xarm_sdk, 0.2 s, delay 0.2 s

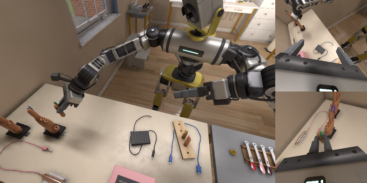R 613 -408 1017, 63 -43 -65, -57 -82 -1, 16. L 403 48 1161, -2 -78 -63, -82 37 -44, 110. Base. Camera 725 33 1471, -59 -31 -74, -47 88 1
right.set_servo_cartesian([612.8, -407.9, 1016.8, -178.8, -49.7, -35.9])
right.set_gripper_position(123)
left.set_servo_cartesian([402.6, 48.3, 1161.2, -145.1, -40.4, -138.4])
left.set_gripper_position(850)
base.move(0.0, 0.0, 0.0)

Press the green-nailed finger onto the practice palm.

right.set_servo_cartesian([632.3, -484.5, 1024.5, -178.9, -49.6, -49.4])
right.set_gripper_position(0)
left.set_servo_cartesian([402.6, 48.3, 1161.1, -145.1, -40.4, -138.4])
base.move(-0.1, 0.1, 0.0)
